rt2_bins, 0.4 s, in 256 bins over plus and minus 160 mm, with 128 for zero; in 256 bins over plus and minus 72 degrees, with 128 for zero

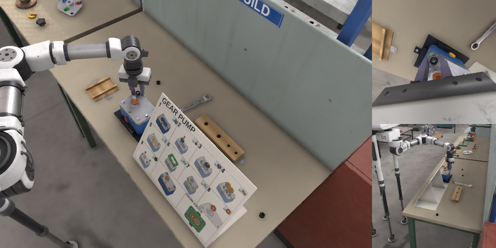R 733 191 101, 0 -1 -100, 67 -74 1, 26. Base. Camera 372 -506 998, 38 42 -82, 77 -63 3

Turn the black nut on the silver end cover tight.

0 128 128 128 128 129 210 194 128 128 128
